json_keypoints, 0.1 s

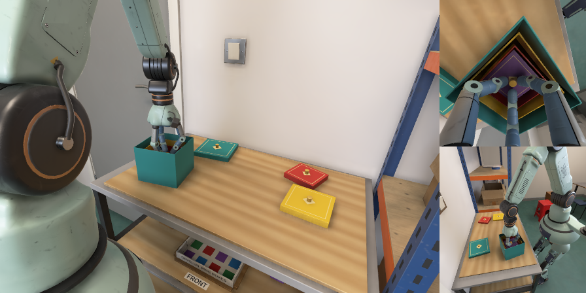R 392 65 92, -3 -2 -100, -35 94 -1, 19, tips 0 -18 146, 16 9 146, -14 8 146. Base. Camera -174 -293 417, 86 28 -43, 32 -95 3
{"arm": {"points": [395.3, 68.0, 212.3, 398.5, 47.1, 92.6, 384.9, 83.7, 92.2], "thumb": [0.0, -18.0, 145.7], "index": [15.8, 8.7, 145.9], "middle": [-14.4, 7.9, 145.6]}, "base": [0.0, 0.0, 0.000]}

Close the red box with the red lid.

{"arm": {"points": [395.3, 68.0, 223.3, 398.9, 45.9, 103.6, 384.5, 84.9, 103.2], "thumb": [0.0, -19.0, 146.8], "index": [16.6, 9.0, 146.2], "middle": [-16.4, 8.9, 145.9]}}
